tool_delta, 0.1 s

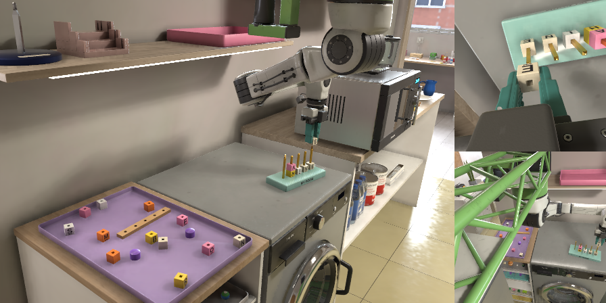R 332 478 1427, -1 100 -1, -76 -1 -65, 23. Base. Camera 624, 1 35 94, 100 -3 0

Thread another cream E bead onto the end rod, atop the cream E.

R500500511500500500491 B500500500
